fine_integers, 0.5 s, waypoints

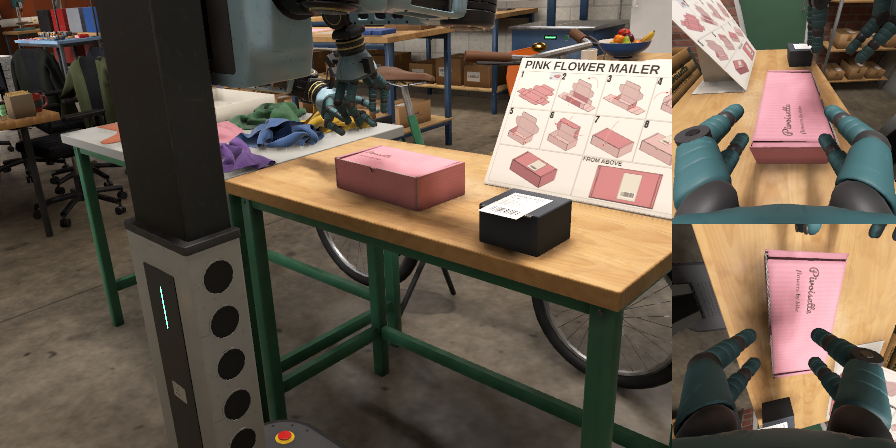R 377 19 1011, 19 -2 -98, 98 -6 19, 56, tips 18 -36 132, 19 36 131, -19 36 131, -19 -36 131. L 470 141 965, -6 -94 -35, -100 7 -1, 84, tips 18 50 131, 19 -50 131, -19 -49 132, -19 49 132. Base. Camera -612 -980 1282, 62 70 -35, 73 -68 -7
37684,1858,101115,21799,20453,1932,5616,1833,-3645,13150,1857,3592,13117,-1857,3640,13132,-1857,-3567,13137,46958,14051,96502,13966,-15177,9867,8353,1821,4996,13095,1857,-4977,13090,-1857,-4947,13164,-1857,4920,13167,0,0,0

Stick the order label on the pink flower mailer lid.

37670,1878,102971,21799,20455,1938,5656,1834,-3668,13151,1857,3586,13178,-1857,3601,13130,-1857,-3606,13140,46951,14066,98329,13960,-15175,9867,8392,1824,5001,13119,1857,-5018,13085,-1857,-4984,13160,-1857,4956,13163,-12,1,1
